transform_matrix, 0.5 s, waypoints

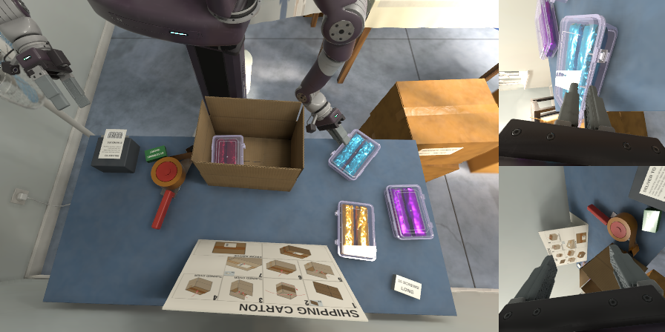R 378 -145 324, 54 60 -59, -54 -29 -79, 81. L 127 594 45, 36 78 -51, -21 -46 -86, 14. Base. Camera 585 396 825, -32 -12 -94, -29 96 -2
right matrix: 0.650 -0.539 0.535 0.378 -0.741 -0.294 0.604 -0.145 -0.168 -0.789 -0.591 0.324; gripper: 0.081
left matrix: 0.909 -0.214 0.358 0.127 -0.417 -0.464 0.781 0.594 -0.001 -0.860 -0.511 0.045; gripper: 0.014
base: 0.000 0.000 0.000

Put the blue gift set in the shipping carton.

right matrix: 0.650 -0.540 0.535 0.379 -0.741 -0.295 0.603 -0.143 -0.168 -0.788 -0.592 0.324
left matrix: 0.937 -0.225 0.268 0.135 -0.350 -0.602 0.718 0.599 0.000 -0.767 -0.642 0.070; gripper: 0.000
